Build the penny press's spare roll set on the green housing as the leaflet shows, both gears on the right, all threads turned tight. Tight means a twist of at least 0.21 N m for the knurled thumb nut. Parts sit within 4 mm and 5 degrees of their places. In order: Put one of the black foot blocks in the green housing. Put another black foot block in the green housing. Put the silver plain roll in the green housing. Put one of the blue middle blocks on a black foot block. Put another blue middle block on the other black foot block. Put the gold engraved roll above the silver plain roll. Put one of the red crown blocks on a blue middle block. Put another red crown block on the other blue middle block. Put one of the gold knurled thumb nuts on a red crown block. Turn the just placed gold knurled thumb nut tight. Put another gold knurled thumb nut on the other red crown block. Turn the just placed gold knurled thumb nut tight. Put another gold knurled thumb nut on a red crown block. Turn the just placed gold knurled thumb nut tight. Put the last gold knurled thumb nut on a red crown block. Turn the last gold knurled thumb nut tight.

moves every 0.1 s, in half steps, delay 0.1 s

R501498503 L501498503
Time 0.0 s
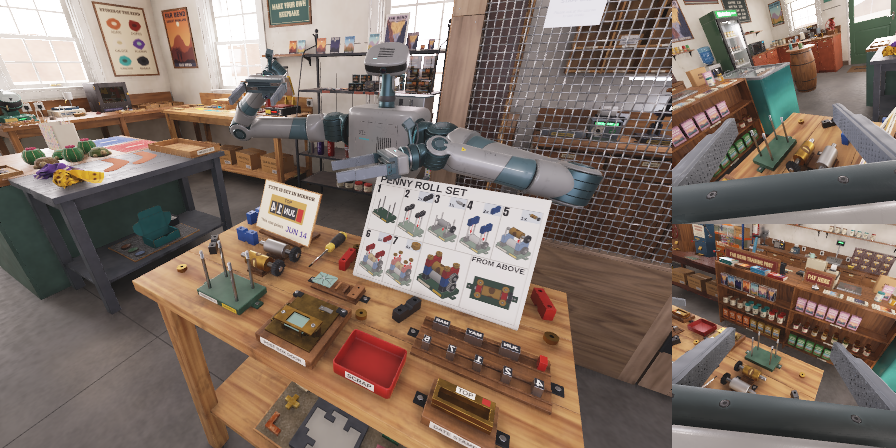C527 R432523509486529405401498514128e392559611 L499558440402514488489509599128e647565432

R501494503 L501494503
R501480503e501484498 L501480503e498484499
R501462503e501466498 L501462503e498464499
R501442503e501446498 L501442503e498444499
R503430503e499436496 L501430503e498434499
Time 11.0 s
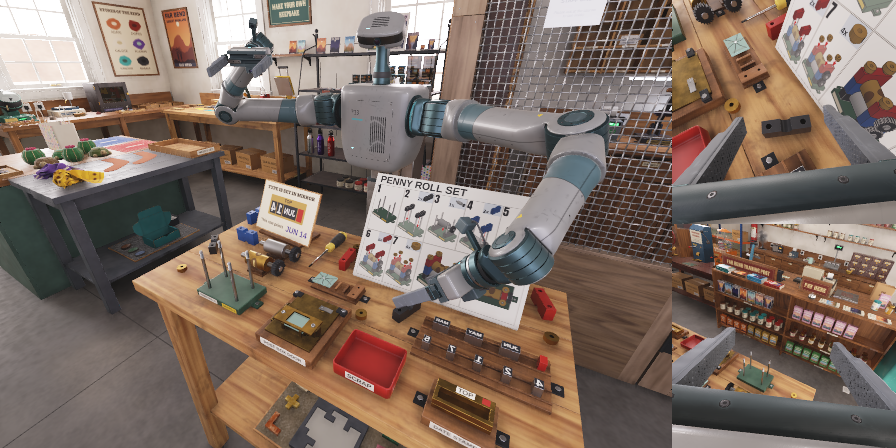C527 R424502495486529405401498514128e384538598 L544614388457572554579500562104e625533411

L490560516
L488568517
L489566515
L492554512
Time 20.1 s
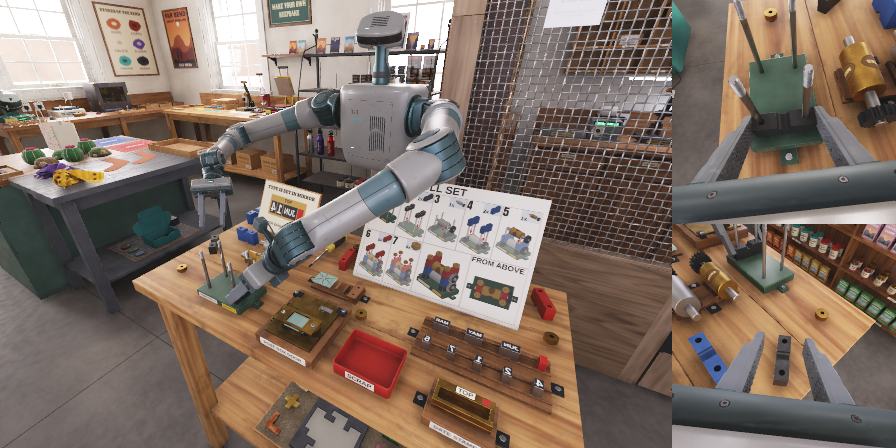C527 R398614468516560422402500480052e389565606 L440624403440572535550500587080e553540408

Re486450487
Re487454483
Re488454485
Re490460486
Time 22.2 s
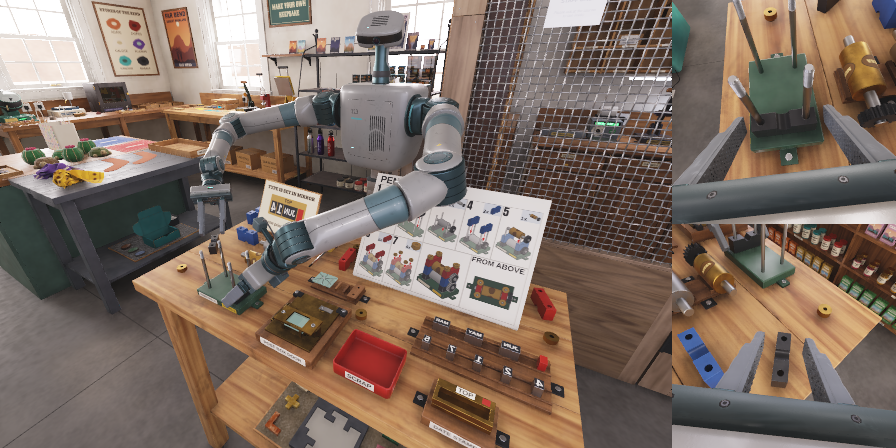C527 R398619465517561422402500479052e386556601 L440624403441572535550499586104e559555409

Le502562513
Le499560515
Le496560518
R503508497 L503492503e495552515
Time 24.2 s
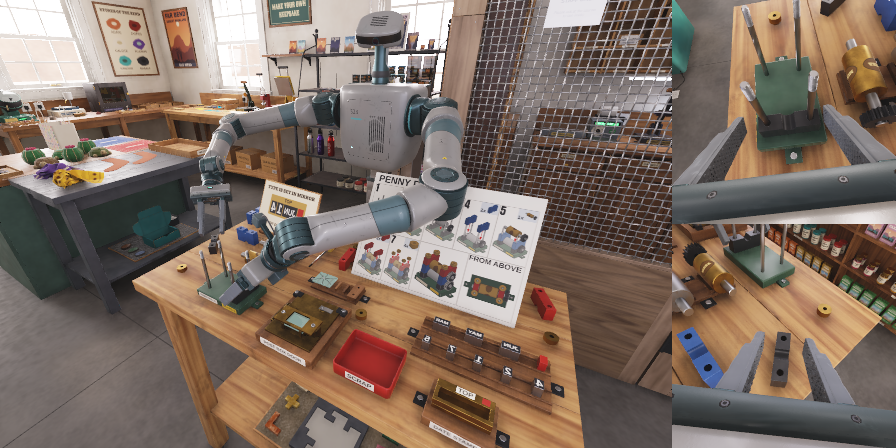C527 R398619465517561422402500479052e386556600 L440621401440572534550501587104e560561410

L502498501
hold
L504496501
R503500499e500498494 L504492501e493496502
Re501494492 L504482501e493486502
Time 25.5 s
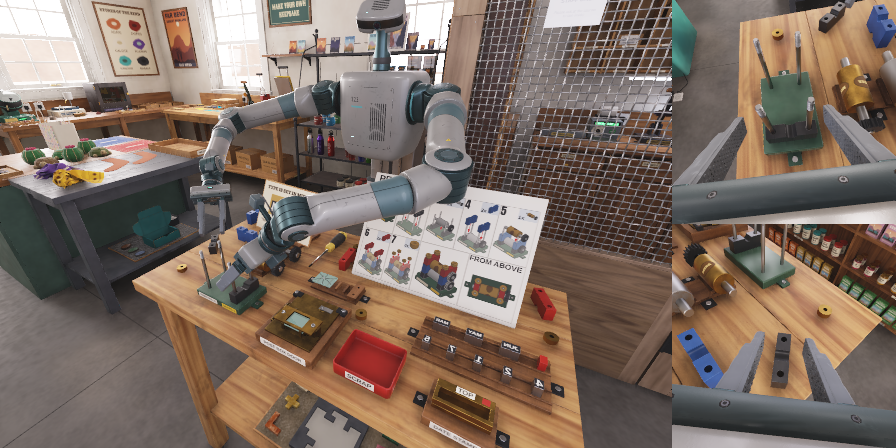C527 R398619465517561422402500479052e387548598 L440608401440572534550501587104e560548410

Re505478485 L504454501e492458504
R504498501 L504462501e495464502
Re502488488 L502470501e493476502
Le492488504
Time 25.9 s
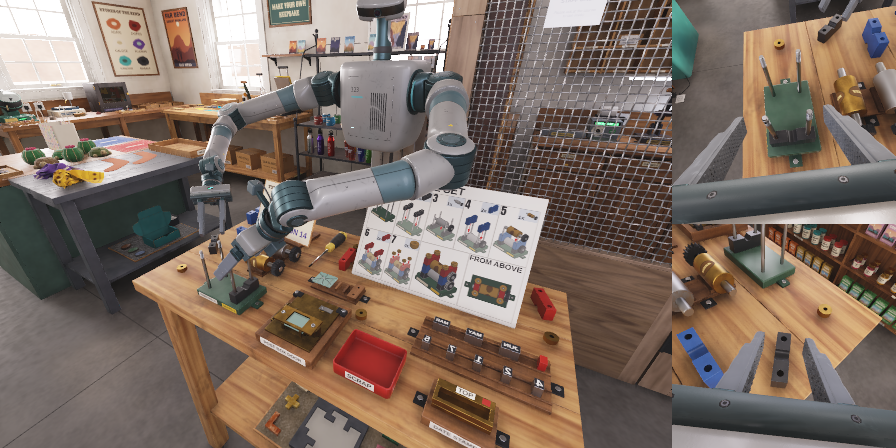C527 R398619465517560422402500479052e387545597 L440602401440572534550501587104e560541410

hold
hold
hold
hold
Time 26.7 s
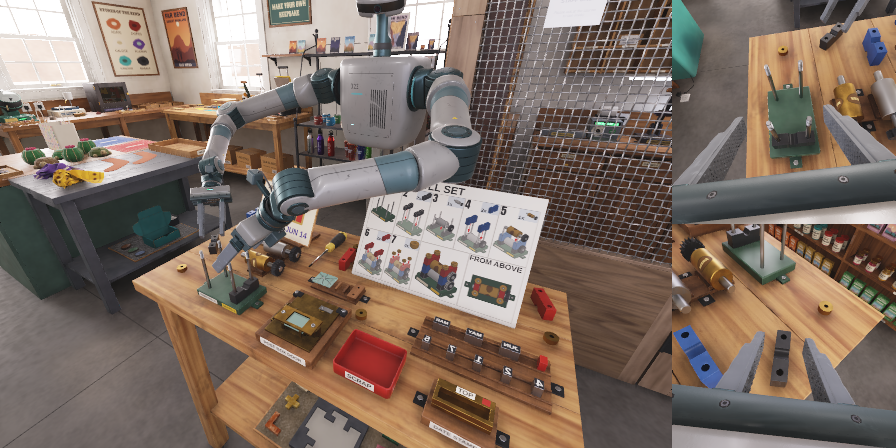C527 R398622464516564425402500479052e387545593 L441594400437572530544501590104e564537408

R505540487518500504500 L539406473503436510500e596414473
R506530489513500505500 L541416474504434512500e589408480
R502522494509500503500 L540428476504436512500e574420487
L539436479502440511500e561450493
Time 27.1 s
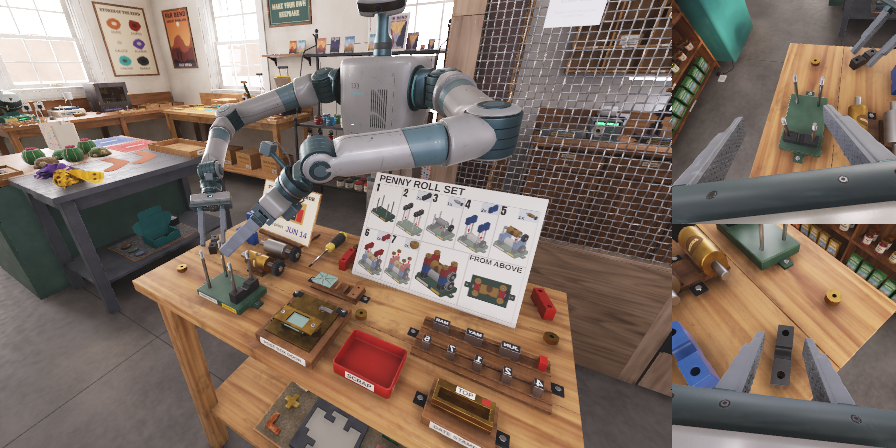C527 R398628462515571431402500479052e387546587 L447581395427568506510502599104e580523404

L537438479502440511500e549484498
R502500501502500501500 L537436477501438511500e542522502
L544428469500430513500e535542503
L553418461498420512500
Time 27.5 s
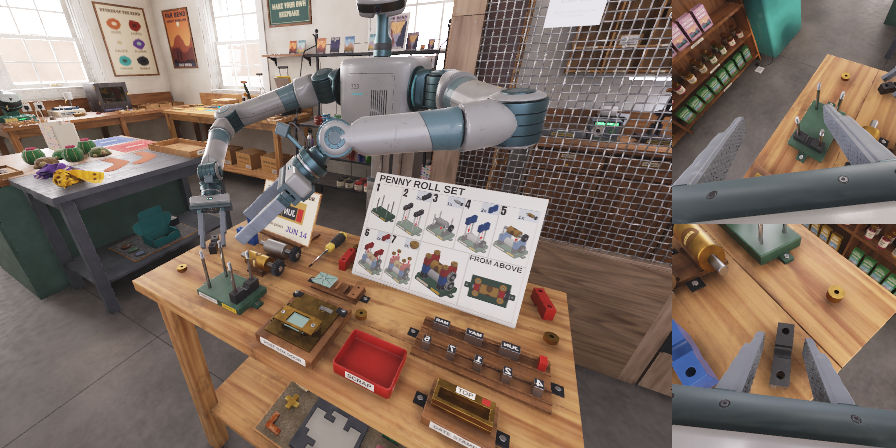C527 R398629462515572432402500478052e387546586 L453571392426565482477501597104e588523404

L557410456495416513500
L558410459493418514500
L550424466494430513500e471484499
L540442476495446509500e469478498
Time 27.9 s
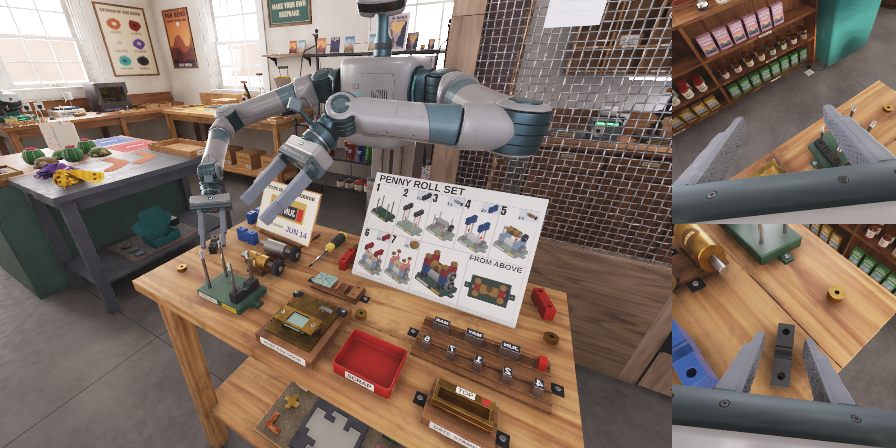C527 R398629462515572432402500478052e387546586 L461559386437559451439500579104e588525404

L526464486496466505500e475478498
L515482493
hold
hold
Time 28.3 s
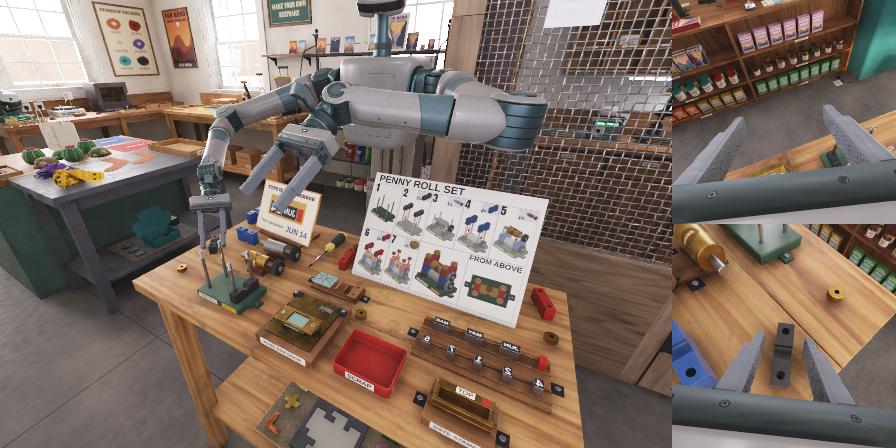C527 R398629462515572432402500478052e387546586 L464554384443557441428500569104e585522404

L504500501500498500500
hold
hold
hold
hold
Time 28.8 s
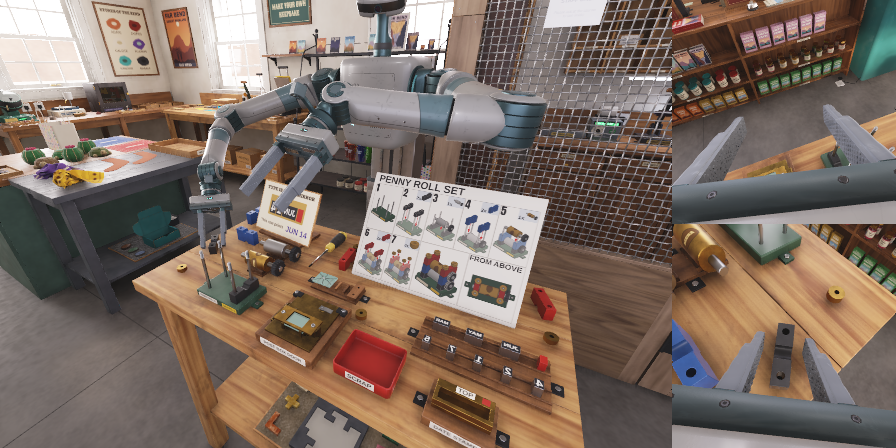C527 R398629462515572432402500478052e387546586 L464554384444557440427500569104e585522404

hold
L501498503
L499500502
R503498503
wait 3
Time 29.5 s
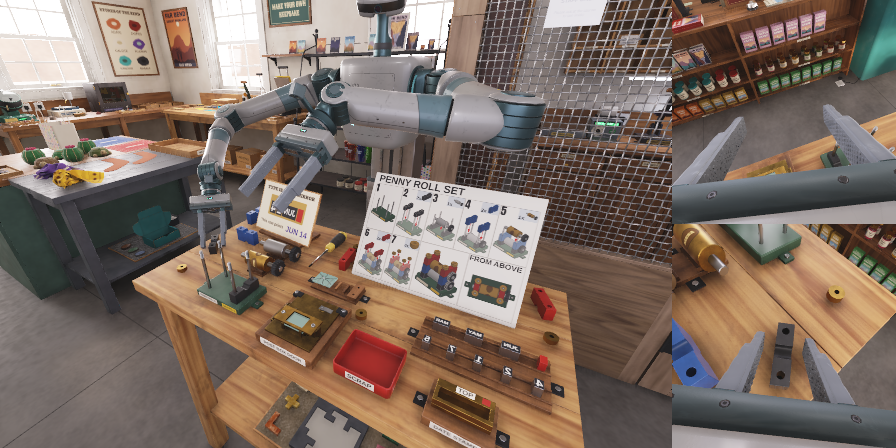C527 R398629462515572432402500478052e387546586 L464555384444557440427500569104e584522404

R502498501500500500460
R502498501500500500460
R502498501500500500460
R502498501500500500479
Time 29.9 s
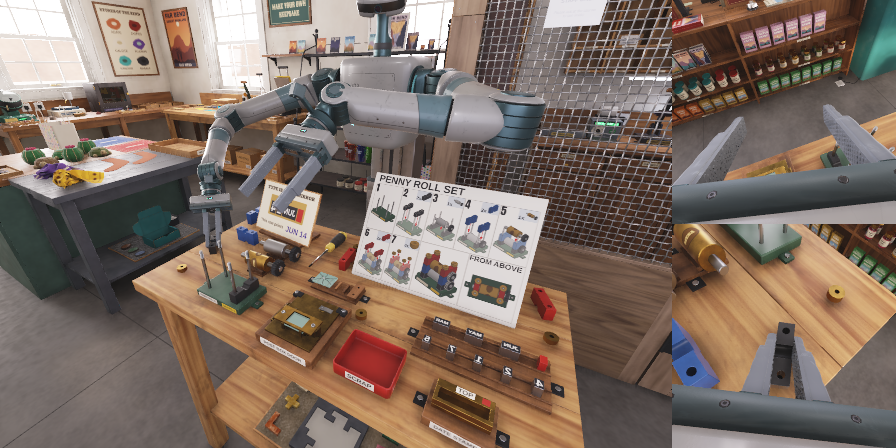C527 R398629462515572432402500478022e387546586 L464555384444557440427500569104e584522404

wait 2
R502494501
R502472501
R504446499
R506410496499502502500
R508388488500506500500
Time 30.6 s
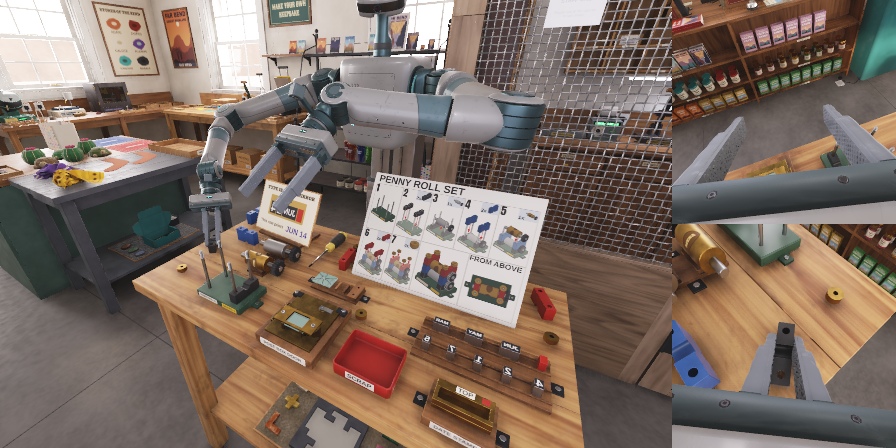C527 R398625462515572432402500479022e387544588 L464555384444557440427500569104e584522404

R519388464500516500500
R528400438500528500500
R536420413500540500500
R539430399497546501500
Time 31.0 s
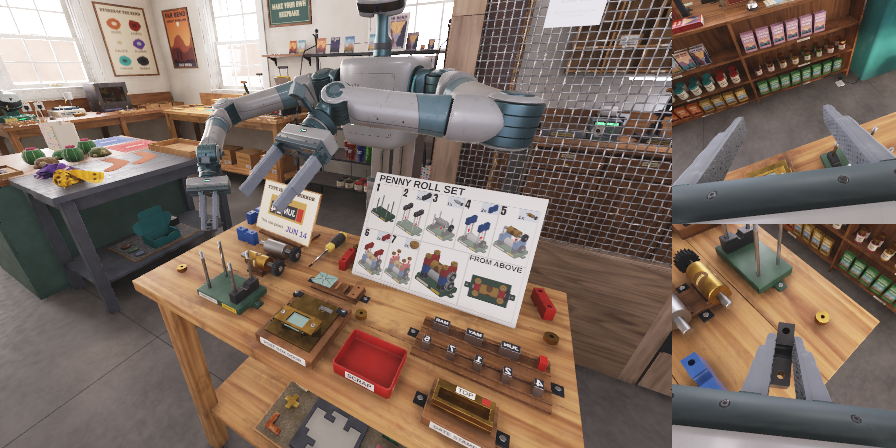C527 R401609456509572432401500487022e386540583 L464554384444557440427500569104e584522404

R541438393497550501500e517528381
R542440394497552501500
R544440395498552499500
R544440397498550499500 L503496503
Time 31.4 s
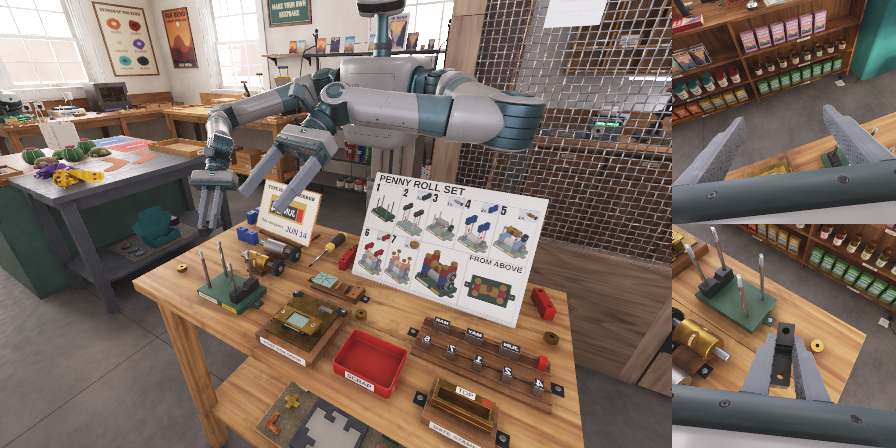C527 R407600440490572432401499514022e389544564 L464555384444557440427500569104e584522404

R542442400498548499500
R541446404498546499500e555502350
R539458412498540499500e558498361
R538472420500534500500e558498378
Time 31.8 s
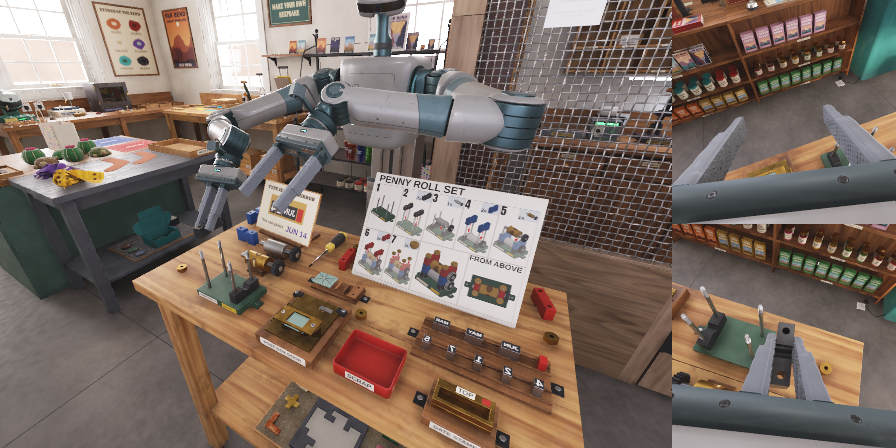C527 R413592424473572436408500539022e396545542 L464555384444557440427500569104e584522404

R533490433499522502500e554504404
R528502448e543506430
R517506468
R509504486498502499500
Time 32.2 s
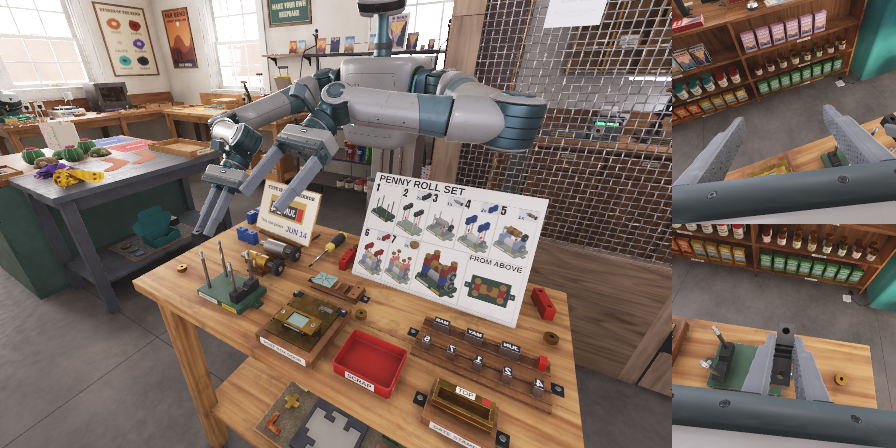C527 R418591413465572440413499550022e404546529 L464554383444557440427500569104e584522404

hold
hold
hold
hold
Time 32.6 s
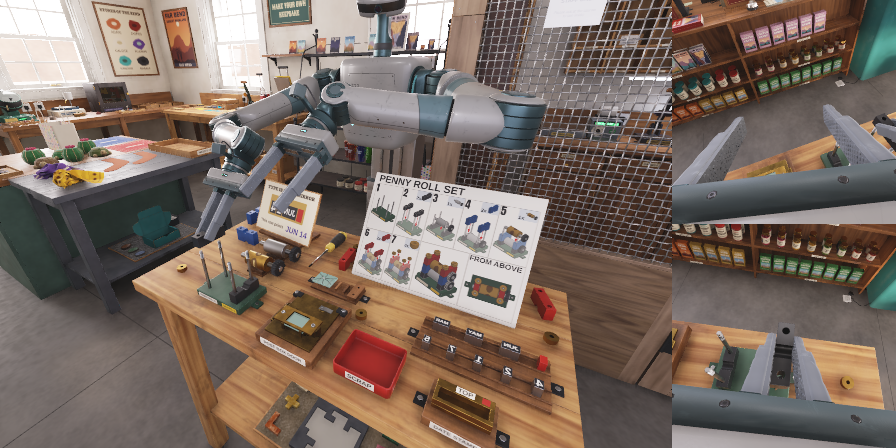C527 R418591411465572440414500550022e404546528 L464554384444557440427500569104e584522404

hold
hold
R499496504
hold
R499496504
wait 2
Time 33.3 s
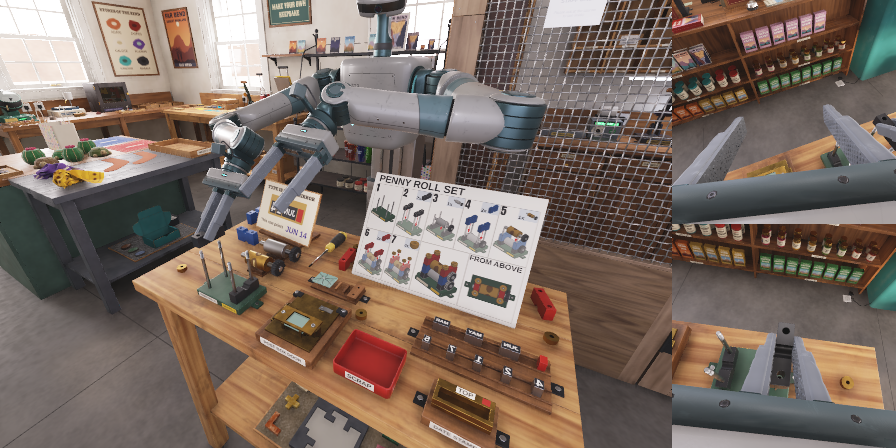C527 R418592411465572440414500550022e404546528 L464555383444557440427500569104e584522404

R499502502
R499508502
R497514501
R497518501
R499522502499500502500
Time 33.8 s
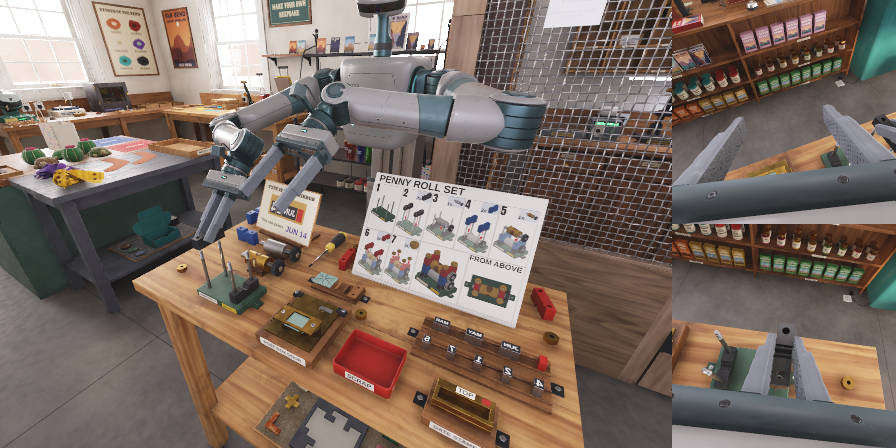C527 R418594411465572440414500550022e404548529 L464555383444557440427500569104e584522404

R501528503
R501542503
R501550503
R501540503
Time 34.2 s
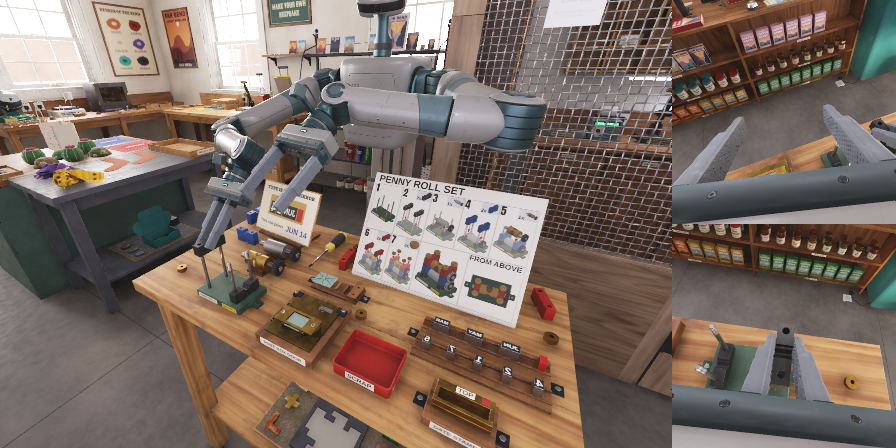C527 R418600411465572440414499550022e405551529 L464555384444557440427500569104e584522404

R501522504
hold
hold
hold
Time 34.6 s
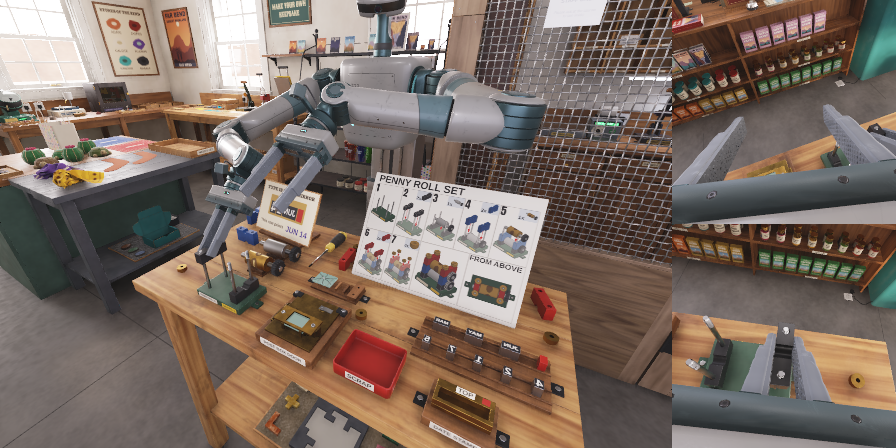C527 R418603411465572440413499550022e406553529 L464554384444557440427500569104e584522404

R501524503
R501554503
R501582503e518540502
R501592503e520542503
R501582503
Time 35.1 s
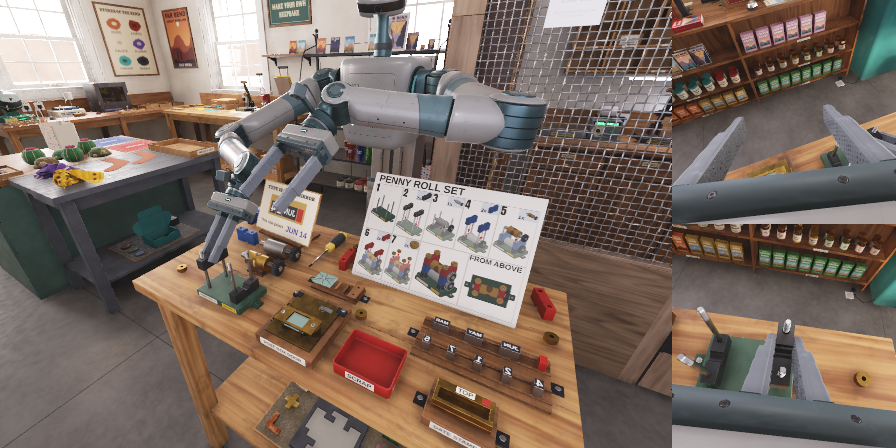C527 R417612411465572440414499550022e408558530 L464555383444557440427500569104e584522404

R501566504
R501544504
R501530504
hold
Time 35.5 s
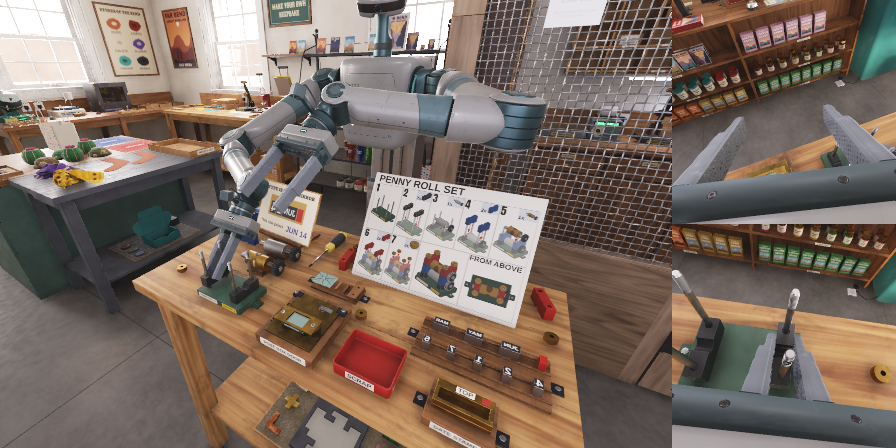C527 R417622411465572440413499550022e410563530 L464555383444557440427500569104e584522404

R501506503
hold
hold
R501500503500500500530
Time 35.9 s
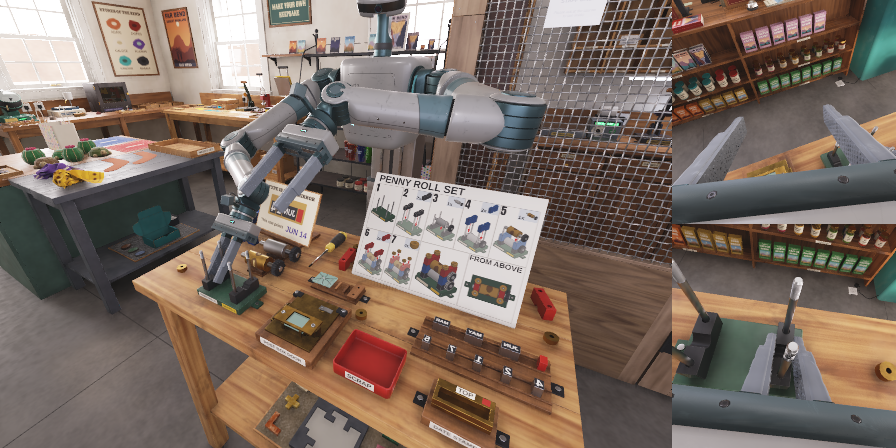C527 R418624411465572440413500550022e411563530 L464554384444557440427500569104e584522404

hold
hold
hold
R499492502
R499470502
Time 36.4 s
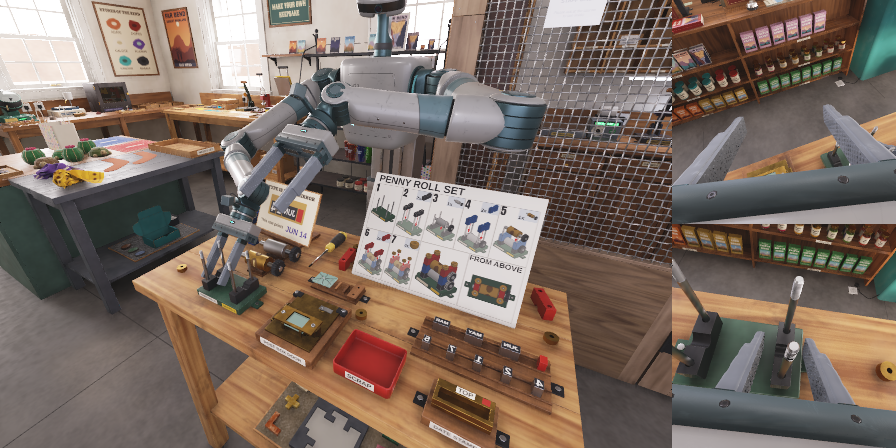C527 R418624411465572440413499550052e411563530 L464555383444557440427500569104e584522404

R499440502
R499408502
R501384504
R501372504e473434491
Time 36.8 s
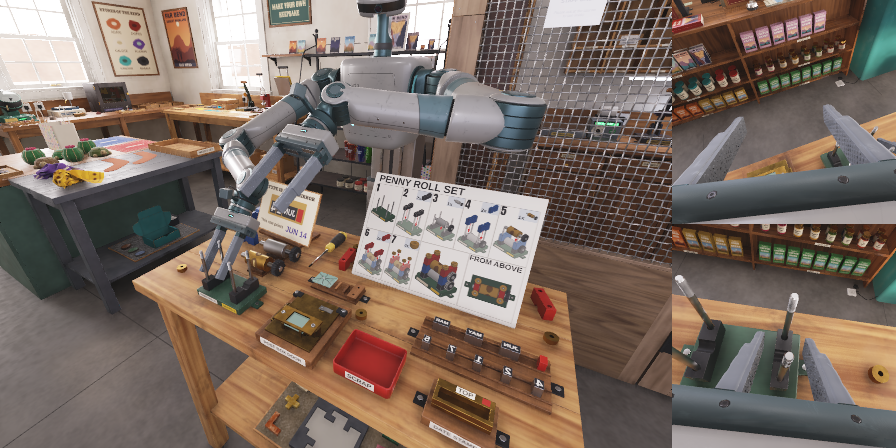C527 R417615411465572440413499550052e408558530 L464555384444557440427500569104e584522404

R504368508e473430491
R511376525e472434501
R517390542
R522414554
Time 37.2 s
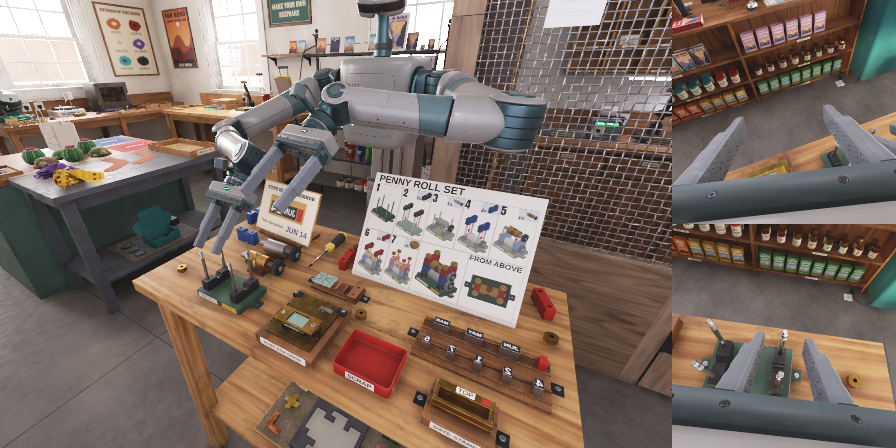C527 R418596413465572440413500550052e403548530 L464554383444557440427500569104e584522404

R522440554
R514466539
hold
hold
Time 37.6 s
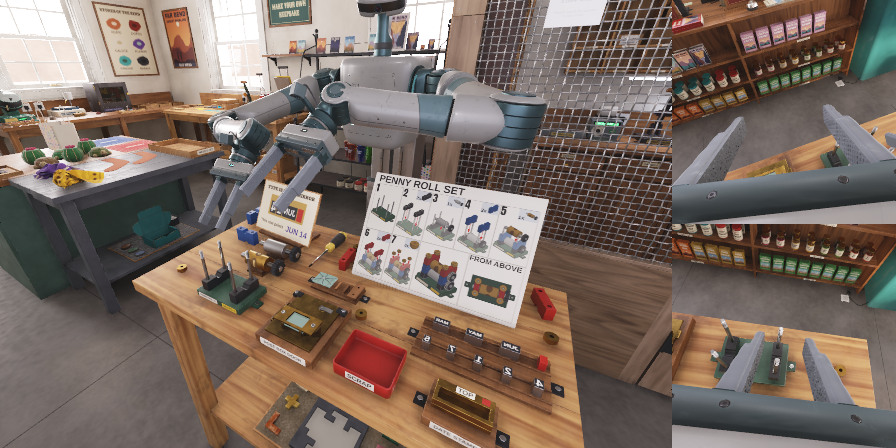C527 R421586420465572440413500550052e401545533 L464554384444557440427500569104e584522404

R501498504
hold
hold
hold
R501498503
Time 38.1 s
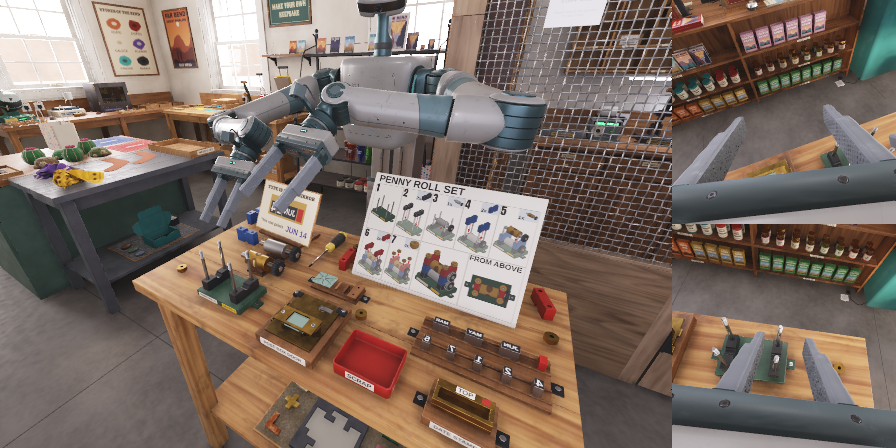C527 R421586420465572440413500550052e401545533 L464554384444557440427500569104e584522404

B500495503
B501483514
B502467528
B504455538
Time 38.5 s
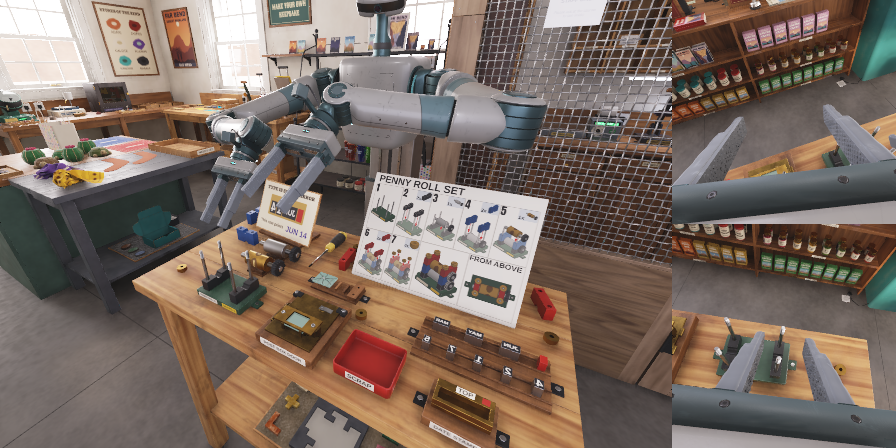C527 R423586418467572439412499547052e397545531 L467555383446557438425499566104e585522409

B504452539
B503459534
B502474522
hold
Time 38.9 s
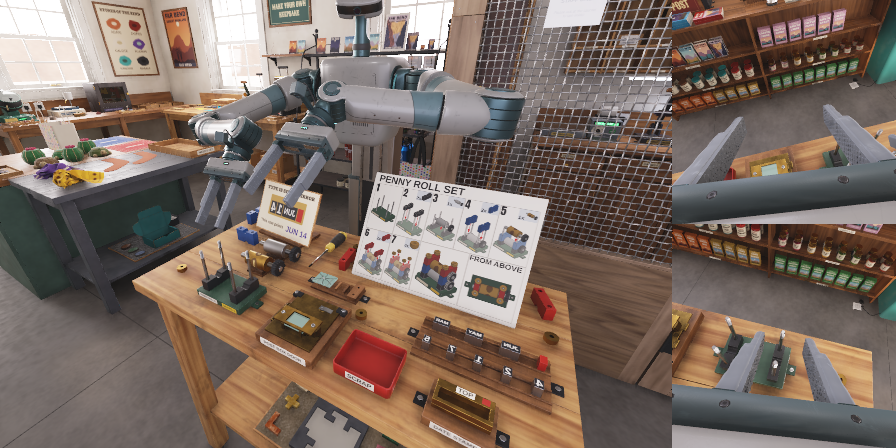C527 R420586418474572436408500538052e386545526 L467554387453557433419501558104e585522422

hold
hold
hold
hold
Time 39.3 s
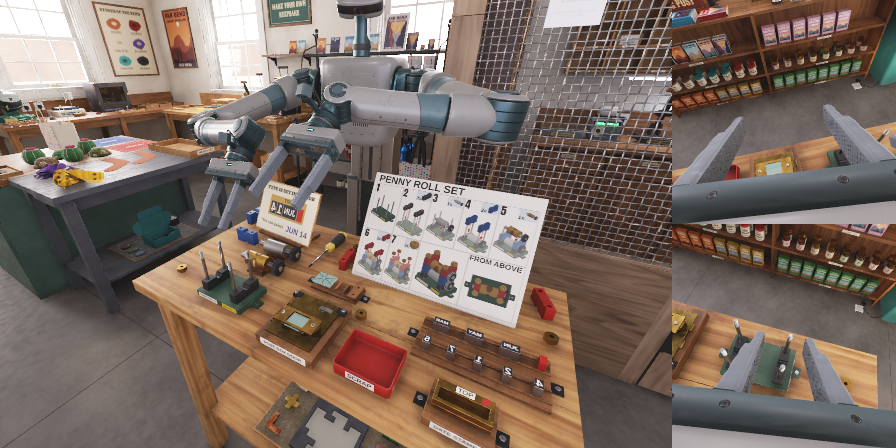C527 R423586416473572436407499538052e386545525 L471555385452557433419499558104e586522422

hold
hold
hold
hold
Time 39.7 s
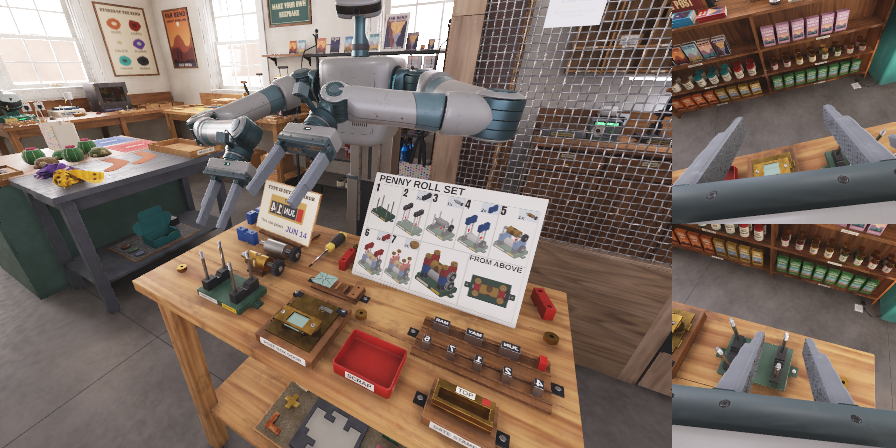C527 R421586417473572436408500538052e386545526 L469554386452557433419500558104e585522422

hold
hold
hold
R489504526500490500540 L492514525504512493460
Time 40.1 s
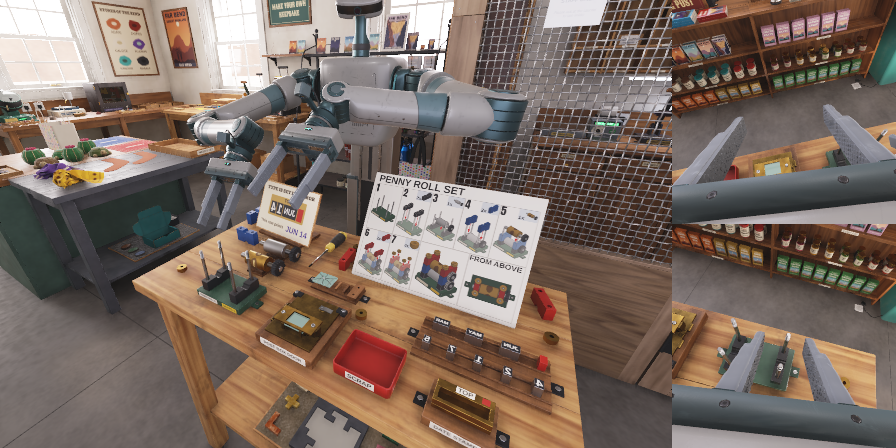C527 R422586416473572436408500538052e386545525 L469554386452557433419500558104e586522422

R479510550498480499540 L486534546511526487460
R463518583497468501540 L479560575517542476466
R455524607497458501513 L473576597519554469500
R452528623497452501500 L471586610519562462500
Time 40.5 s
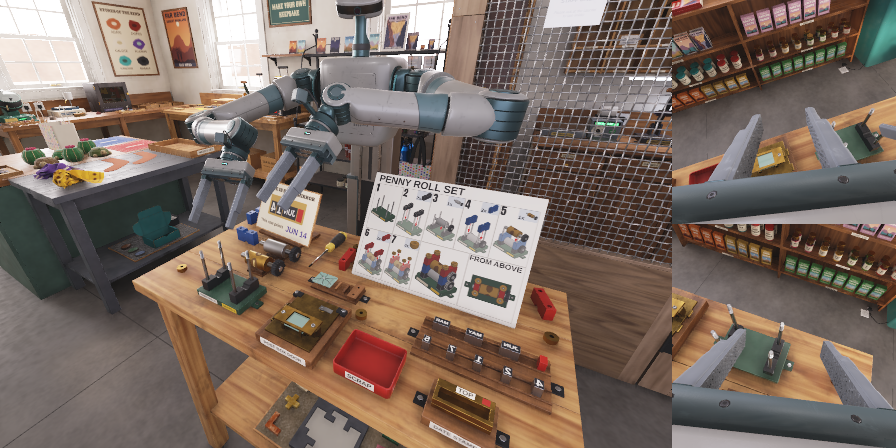C527 R418589426482571432403499525104e377546539 L466562394448566446430503572058e586522422

R451532631498450499500e422480680 L473592617518566460500e466488495
R457532633496448499500e434470682 L474594620515566456500
R460532636496448499500 L476594619513566456500
R466532638496448499500 L480594616507566454500
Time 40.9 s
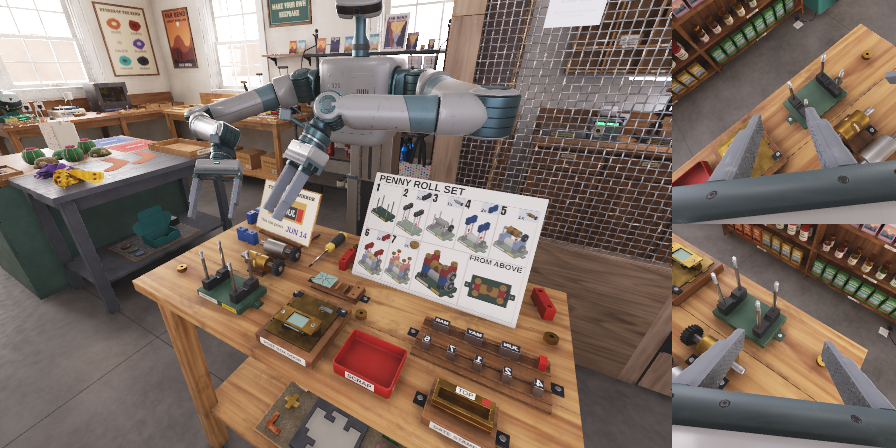C527 R410594446501570429400499498104e366542568 L462577412450582471461509592058e580520421

R469534640499448497500 L480594614503566453500
R476534640499448497500 L481592612499564453500
R480534639499448497500e489438631 L482588608494562456500
R486532633497452497500e496442611 L485582600491558459500
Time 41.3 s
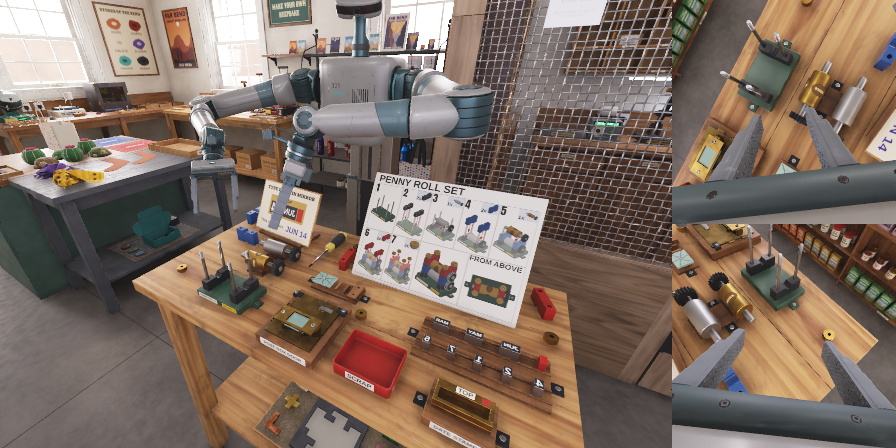C527 R406600468522569431405500470104e362534592 L458592430465593486498514599058e565520421

R491530626496456499500e503456596 L487578593488556462500
R501530621496456499500e508476587 L488574585487552464500
R511530624496454499500e514494583 L487572580484550467500
R524532627497452497500 L487564574482546471500
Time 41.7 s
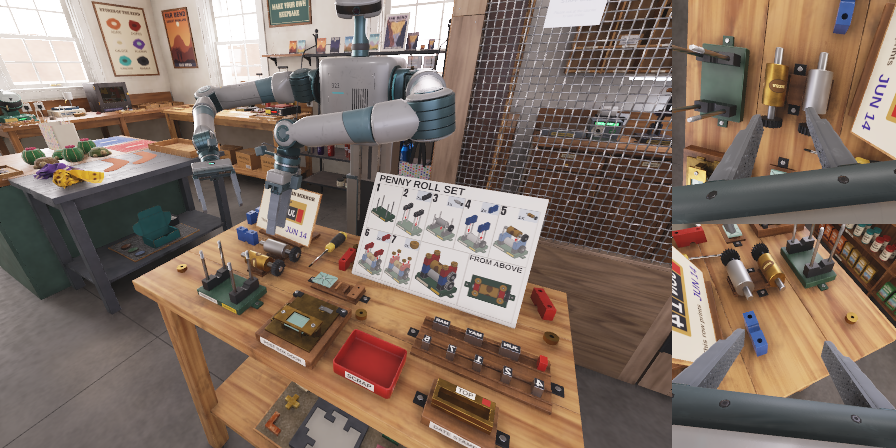C527 R404605488538568437415500448104e363529608 L456604444481597487530518594058e547522424

R536532631497450497500 L489554562482538477500
R550532627497448497500 L493538546487528483500
R562530621497448497500 L499522527
R568528605499454497500
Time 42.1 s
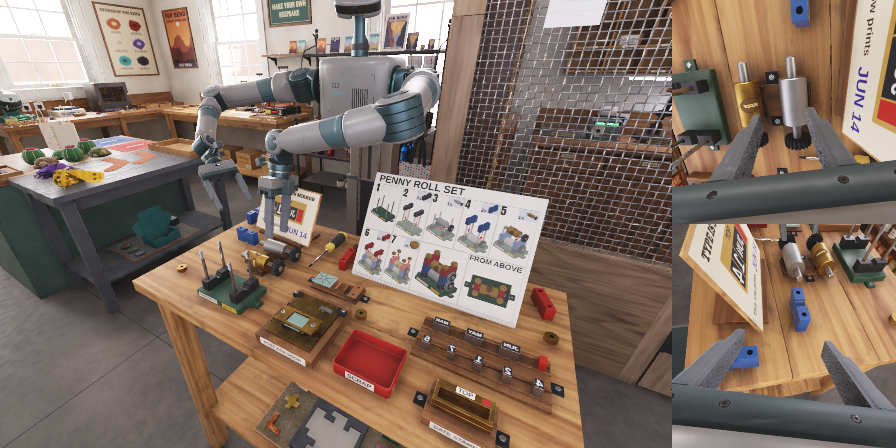C527 R410611508554566449431500427104e366529619 L454612452489598482548521585058e535523428

R563522583498462499500
R550516559500472500500
R531508534
hold
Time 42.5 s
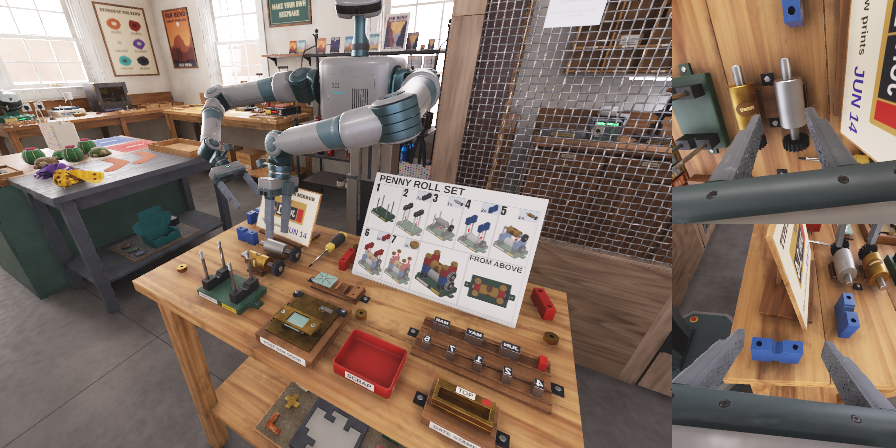C527 R418614519563566459445500416104e367529621 L454612452490598482549521585058e535524428

hold
hold
R504498501
R504498501
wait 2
R506498500
R507498498 L504498499
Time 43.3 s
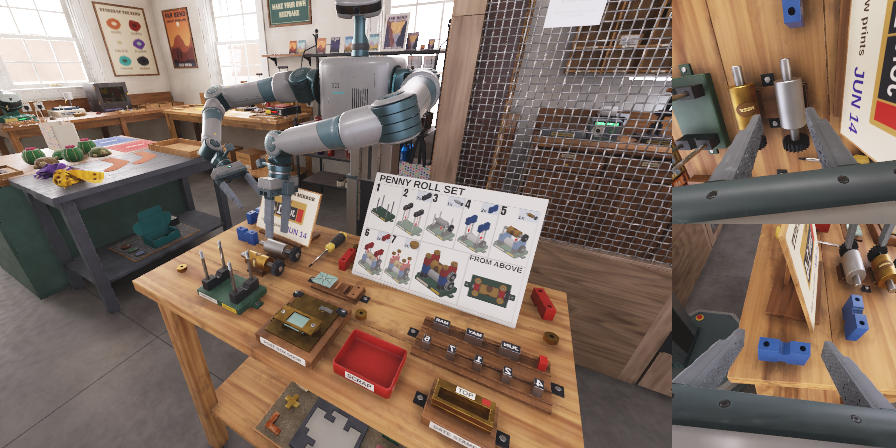C527 R419614519563566460446500416104e367529621 L454612452489598482549521585058e535524428

hold
hold
hold
hold
L504518501
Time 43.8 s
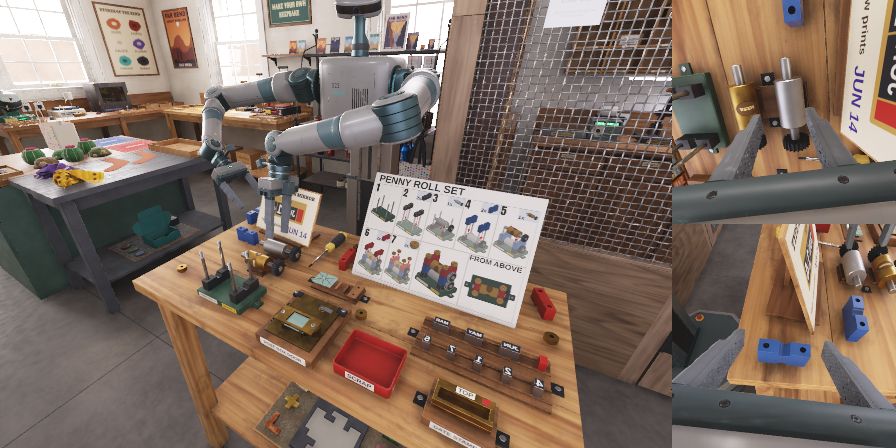C527 R420614519563566460446500416104e367530621 L454612452489598482549521585058e535524428

L504538499
L506560500
L504568499
L504564501498500499500
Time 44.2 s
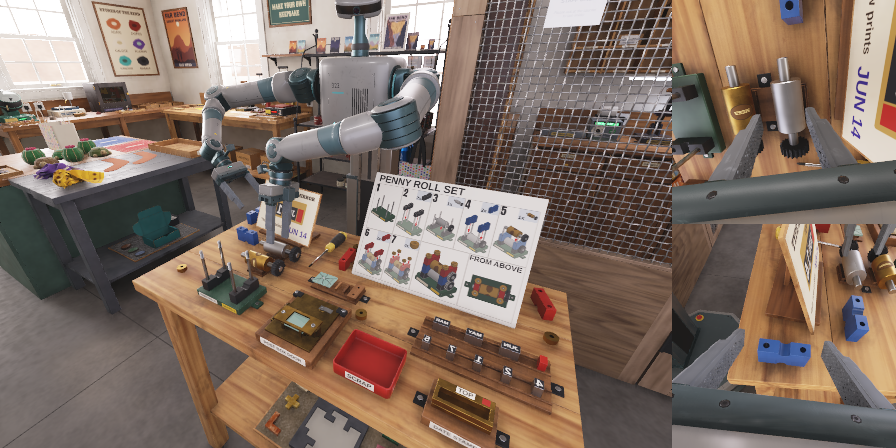C527 R420614519563566460446500416104e367530621 L455619452490598482549521585058e535529428

L504552501
L504534501e492518506
hold
hold
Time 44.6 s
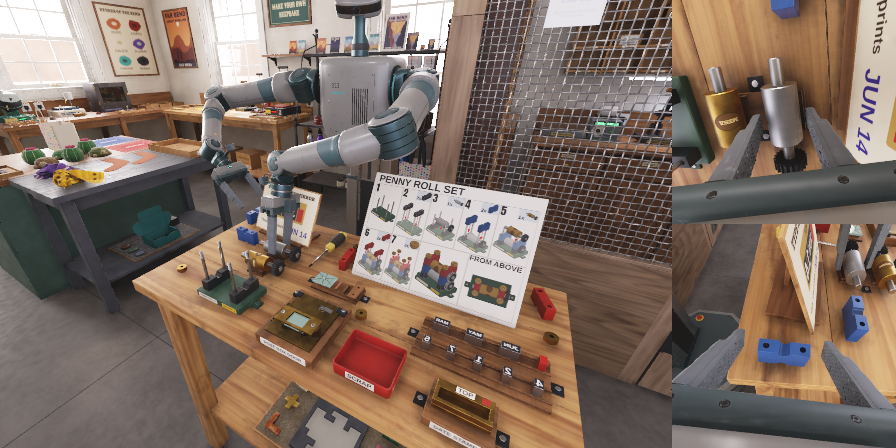C527 R420614519563566460446500416104e367530621 L455627452490598482549521585058e534533429

L502500501
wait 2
L502498501500500500460
L502498501500500500460
L503496499499500502460
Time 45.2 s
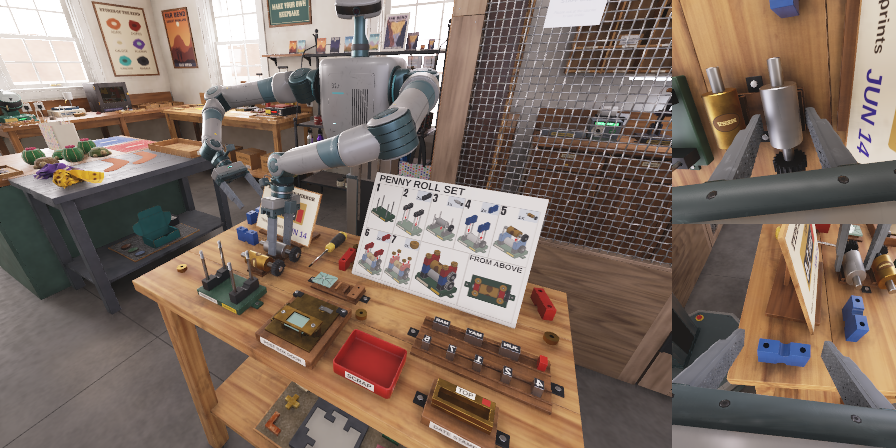C527 R420614519563566460446500416104e367530621 L455627452490598481549521585043e534532429

L503498503500500500490
L503498503500500500490
R504498501 L503498503500500500490
L503482503
L503456503
L499422497
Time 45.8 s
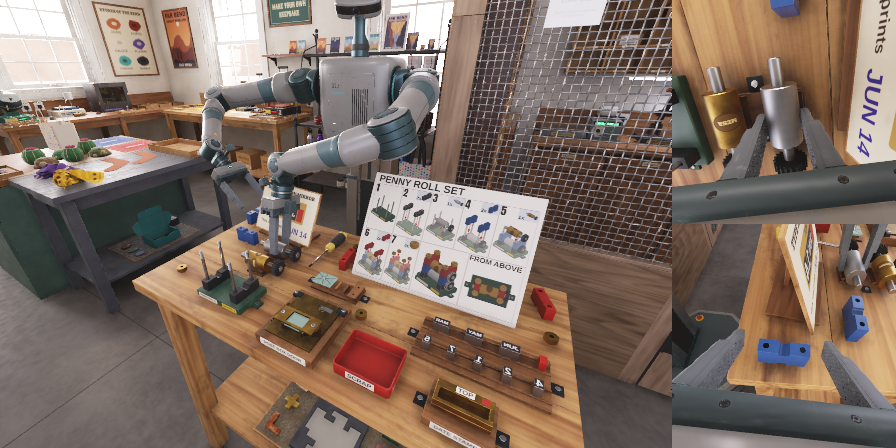C527 R420614519563566460446500416104e367530621 L455627452490598481549521585043e534532429

L494386485
L484368465
L471372437
L459386410
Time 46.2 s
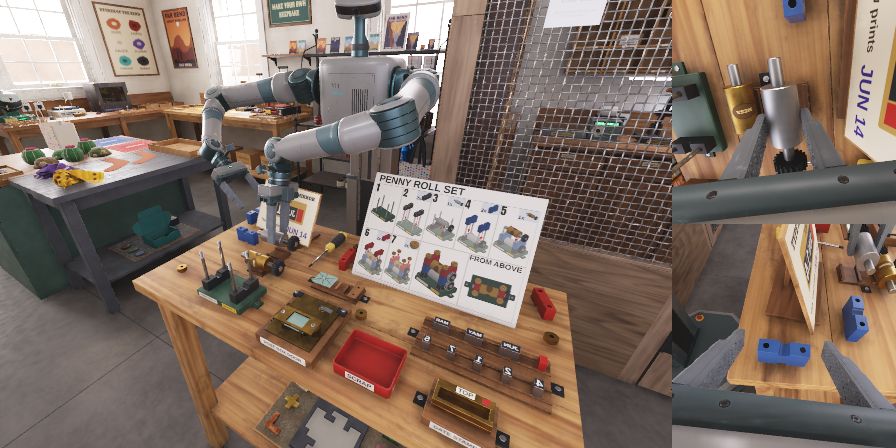C527 R420614519563566460446500416104e367530621 L453612449490598482549521585044e535521428

L448402391499500502500
L445416382
L443426377
L441438374
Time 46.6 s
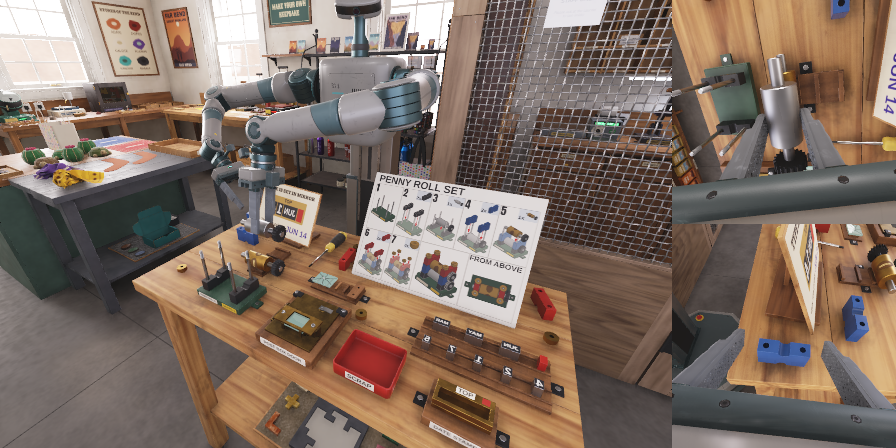C527 R420614519563566460446500416104e367530621 L445598433490598482549520585044e534515428

L441450370
L443478381
L455520402
L471562435
